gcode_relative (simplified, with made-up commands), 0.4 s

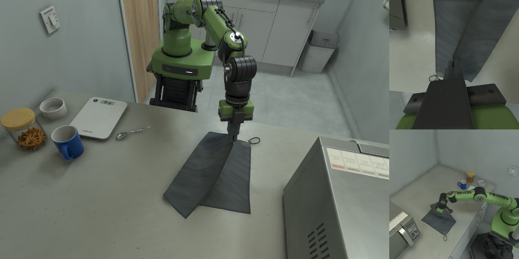R 543 306 137, 21 9 -97, 25 -97 -3, 3. Camera 1061 243 684, -69 -8 -72, -18 98 6

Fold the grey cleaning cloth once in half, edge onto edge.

G91 G1 X-33.3 Y59.2 Z2.2 A-0.2 B-1.3 C13.1 S4.7
